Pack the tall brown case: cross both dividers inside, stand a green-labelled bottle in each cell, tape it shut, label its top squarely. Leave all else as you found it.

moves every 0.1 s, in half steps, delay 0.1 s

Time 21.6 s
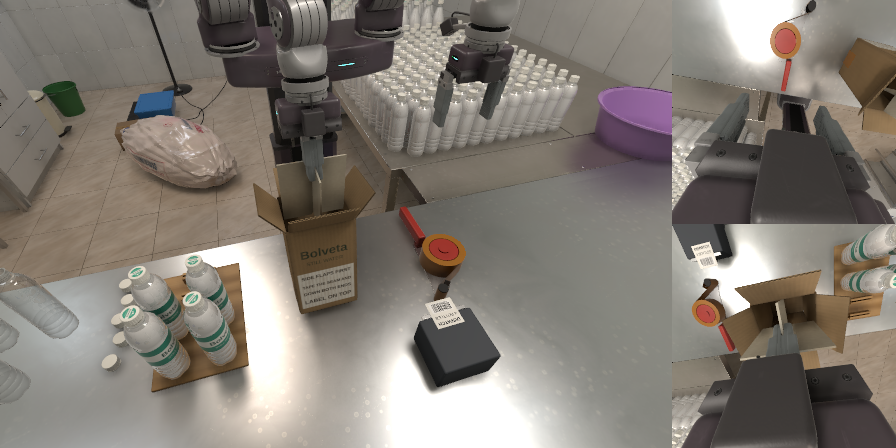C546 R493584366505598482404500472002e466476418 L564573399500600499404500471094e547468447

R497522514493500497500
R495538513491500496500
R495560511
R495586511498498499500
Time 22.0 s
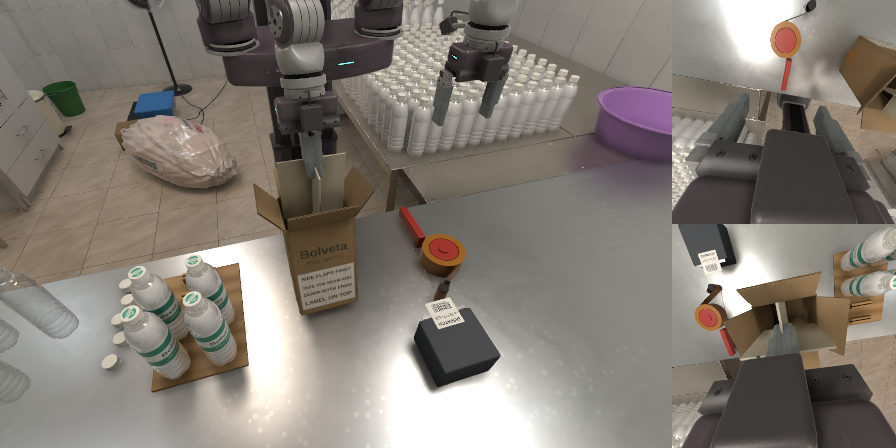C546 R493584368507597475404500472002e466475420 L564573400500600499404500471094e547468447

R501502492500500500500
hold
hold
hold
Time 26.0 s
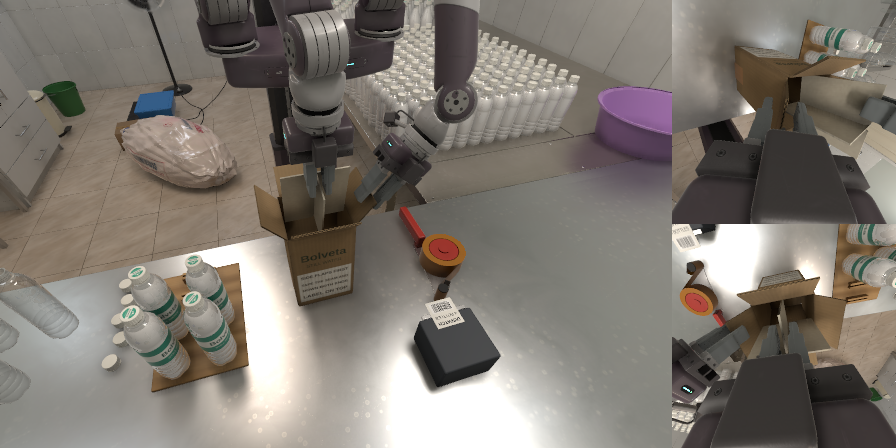C546 R495585359496599509404499471016e470489406 L515602371439577482426436479033e544500422

L479524498
L487514499
hold
hold
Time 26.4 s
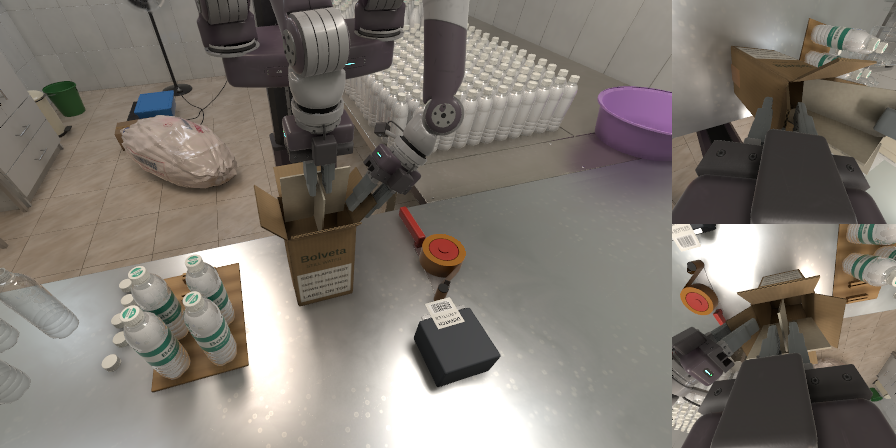C546 R495585359497600509404499471016e470489406 L512606370439577482426436479033e542505420

R498498504500500500484 L501496503500500500468
R498498504
hold
hold
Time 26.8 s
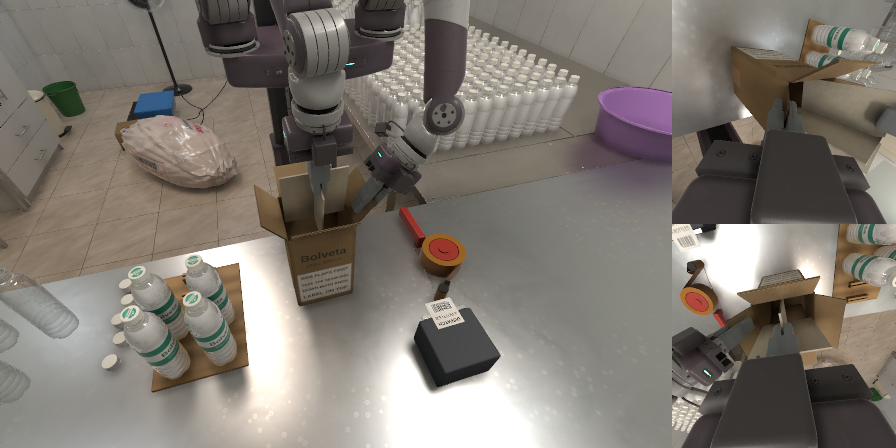C546 R495585359497600509404500471002e470489406 L512606370439577482426436479007e542504420

hold
hold
L499500502
R498498504498500499500 L499502502
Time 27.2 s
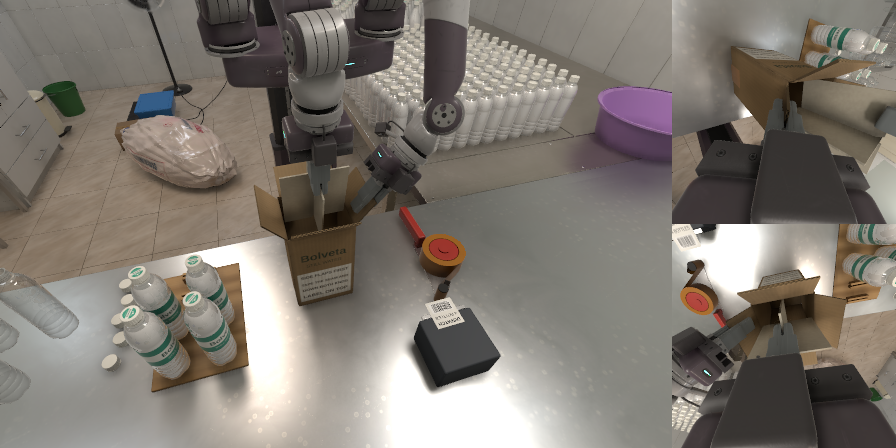C546 R495585359497600509404500471002e470489406 L512606370439577482426436479007e542504420

R498494506496500500500
R499492508494500500500
R498492510493500497500
R498490510493500497500
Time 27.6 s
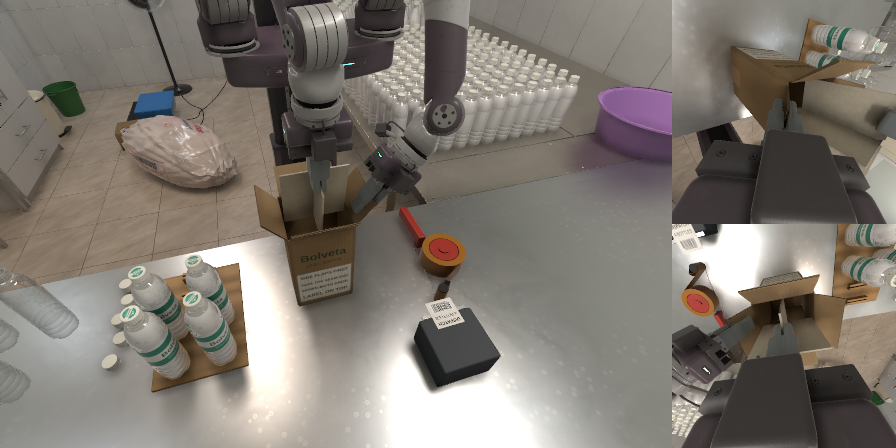C546 R495584360497600506404499471002e470487407 L512606370439577482426436479007e542505419

R496490509493500497500
R496490509494500500500
R497494507
R498496506500500500500
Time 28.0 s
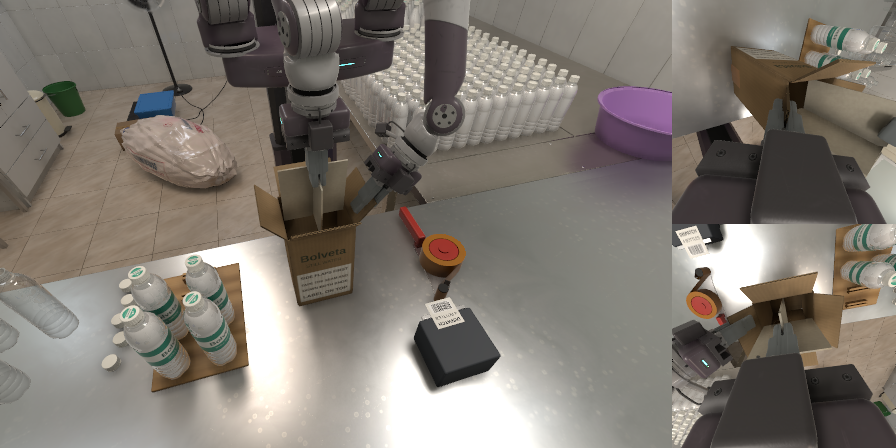C546 R494583362499600500404499472002e469483411 L512606370439577482426436479007e542505419

R498498504
hold
hold
R498494506498500499500 L499500502501498498523
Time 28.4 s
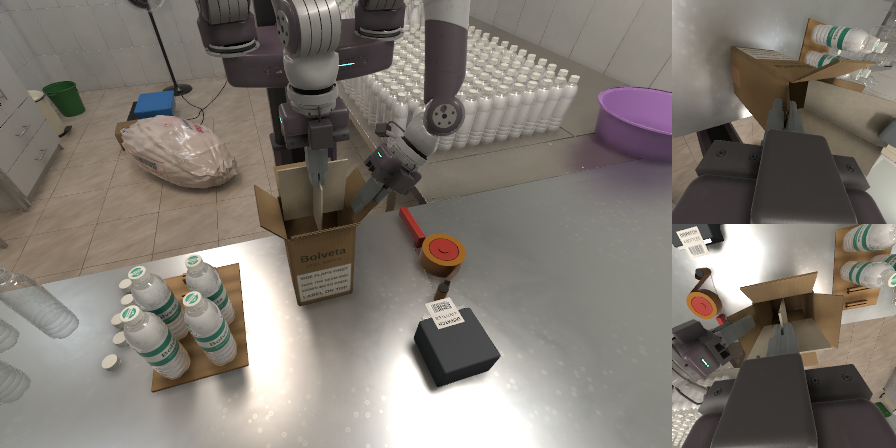C546 R494583362500600500404499472002e469482411 L512606370439577482426436479007e542505419

R496490509494500498500
R496488509493500497500 L498498504498500499500
R498490506493500497500 L500494504
R498498506493500497500 L513480505
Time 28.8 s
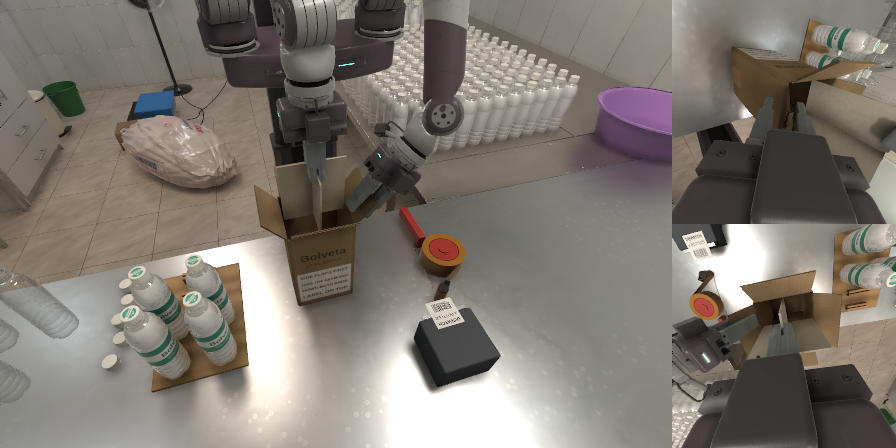C546 R494581363501600495404500472002e468480413 L512606370439577481426436479030e542505420

R500506506494500498500 L527464509
R500512506494500498500 L534454512
R498518510494500498500 L540450514
R497520512492500499500 L542448519
